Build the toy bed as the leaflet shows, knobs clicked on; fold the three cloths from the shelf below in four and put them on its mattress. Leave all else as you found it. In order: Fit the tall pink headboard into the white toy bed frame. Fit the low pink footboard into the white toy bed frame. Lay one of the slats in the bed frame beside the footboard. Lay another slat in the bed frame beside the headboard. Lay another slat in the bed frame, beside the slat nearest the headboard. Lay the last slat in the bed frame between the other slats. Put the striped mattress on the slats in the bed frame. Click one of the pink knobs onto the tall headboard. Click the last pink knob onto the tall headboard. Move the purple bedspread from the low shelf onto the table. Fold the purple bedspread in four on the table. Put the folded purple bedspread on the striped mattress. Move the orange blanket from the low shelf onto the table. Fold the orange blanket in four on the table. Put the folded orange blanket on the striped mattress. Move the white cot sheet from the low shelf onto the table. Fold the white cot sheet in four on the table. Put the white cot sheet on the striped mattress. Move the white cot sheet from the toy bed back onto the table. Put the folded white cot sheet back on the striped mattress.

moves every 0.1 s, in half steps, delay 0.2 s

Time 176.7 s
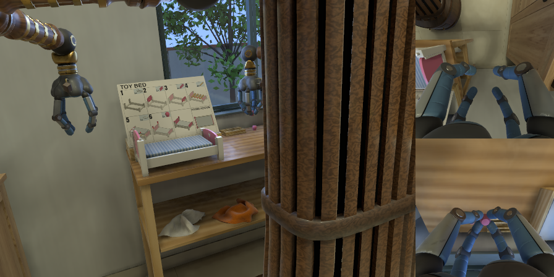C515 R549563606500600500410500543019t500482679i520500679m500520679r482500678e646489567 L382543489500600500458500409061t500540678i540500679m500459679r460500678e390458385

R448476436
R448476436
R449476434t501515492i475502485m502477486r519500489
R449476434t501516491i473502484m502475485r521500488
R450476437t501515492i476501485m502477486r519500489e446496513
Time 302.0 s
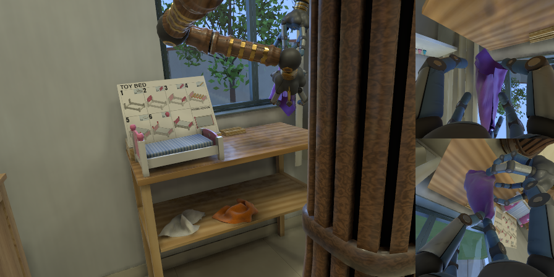C515 R587494584464593498412465468000t500487682i615500677m502505681r385500677e695457528 L584538565522550583422561484110t500565679i565500679m500435679r436500679e470468502

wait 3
Lt500497500i497500500m500503500r503500500
Lt500495500i495500500m500505500r505500500
Lt500495500
Lt500495500i495500500m500505500r505500500
Lt500495500i495500500m500505500r505500500
Lt500495500i495500500m500505500r505500500
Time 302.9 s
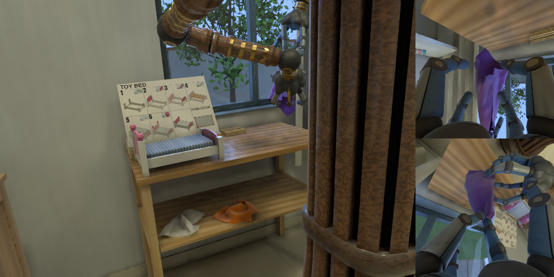C515 R587494584464593498412465468000t500487682i615500677m502504681r385500677e695457528 L584538565522550583422561484103t500561679i561500679m500439679r439500679e470468502

Lt500495500i495500500m500505500r505500500
Lt500495500i495500500m500505500r505500500
Lt500495500i495500500m500505500r505500500
Lt500495500i495500500m500505500r505500500
Lt500495500i495500500m500505500r505500500
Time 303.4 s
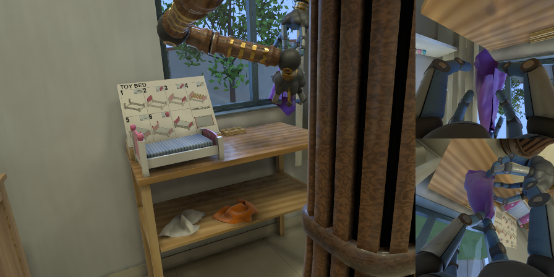C515 R587494584464593498412465468000t500487682i615500677m502504681r385500677e695457528 L584538565522550583422561484086t500552679i553500679m500447679r447500679e470468502

Lt500495500i495500500m500505500r505500500
Lt500495500i496500500m500505500r505500500
Lt500496500i496500500m500505500r505500500
Lt500496500i496500500m500505500r505500500
Lt500496500i496500500m500504500r505500500
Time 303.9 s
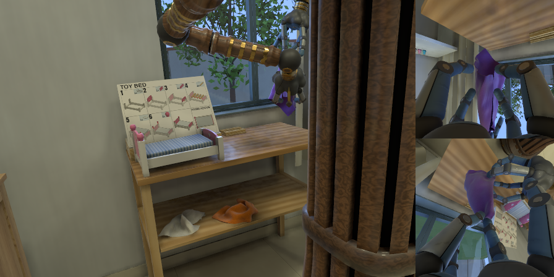C515 R587494584464593498412465468000t500487682i615500677m502504681r385500677e695457528 L584538565522550583422561484070t500544679i546500679m500454679r454500679e470468502

Lt500496500i496500500m500505500r505500500
Lt500496500i496500500m500505500r505500500
Lt500496500i496500500m500505500r505500500
Lt500496500i496500500m500505500r505500500
Lt500496500i496500500m500505500r505500500
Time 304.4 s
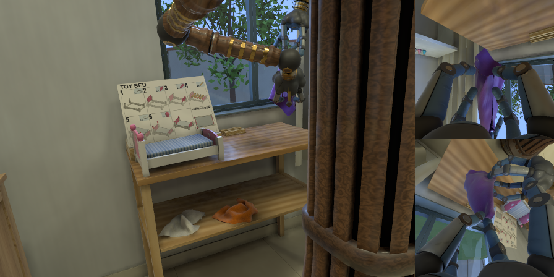C515 R587494584464593498412465468000t500487682i615500677m502504681r385500677e695457528 L584538565522550583422561484057t500537679i540500679m500461679r462500679e470468502

Lt500496500i495500500m500505500r505500500
Lt500496500i495500500m500505500r505500500
Lt500496500i495500500m500505500r505500500
Lt500496500i495500500m500505500r505500500
Lt500496500i495500500m500505500r505500500
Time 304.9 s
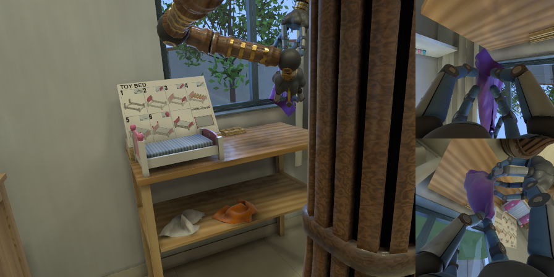C515 R587494584464593498412465468000t500487682i615500677m502504681r385500677e695457528 L584538565522550583422561484043t500531679i534500679m500469679r469500679e470468502

Lt500496500i495500500m500505500r505500500
Lt500496500i495500500m500505500r505500500
Lt500496500i495500500m500505500r506500500
Lt500496500i495500500m500505500r506500500
Lt500496500i495500500m500506500r506500500
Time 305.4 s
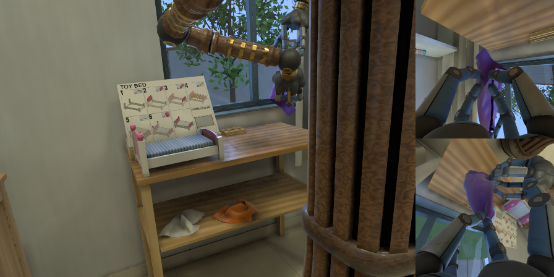C515 R587494584464593498412465468000t500487682i615500677m502504681r385500677e695457528 L584538565522550583422561484029t500524679i526500679m500476679r476500679e470468502

Lt500495501i495500500m500506500r506500500
Lt500495500i494500499m500506499r506500499
Lt500495500i494500500m500506500r507500500
Lt500494500i495500500m500506500r506500500
Lt500495500i495500500m500506499r507500499
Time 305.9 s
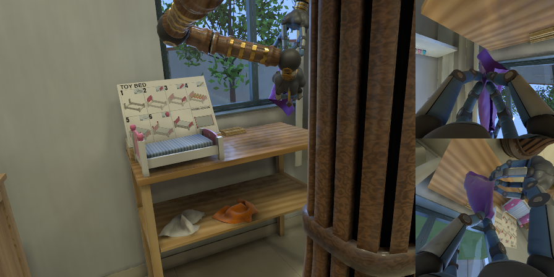C515 R587494584464593498412465468000t500487682i615500677m502504681r385500677e695457528 L584538565522550583422561484014t500517679i519500679m500484679r485500679e470468502

Lt500494499i494500499m499508498r510499500
Lt500493499i493501499m499509500
Lt500493499i492501499m498511500r510499498
Lt500491498i497502498m498505496
Lt500488493i484502491m498521490r521498490
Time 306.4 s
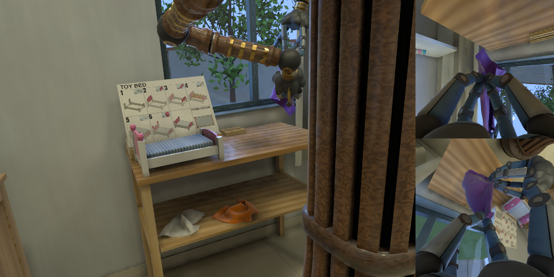C515 R587494584464593498412465468000t500487682i615500677m502504681r385500677e695457528 L584538565522550583422561484006t500512681i515498681m502486683r488501684e470468502

Lt500480488i472503483m497534482r533498481
Lt500475483i464503476m497544474r542499473
hold
Lm496542473
hold
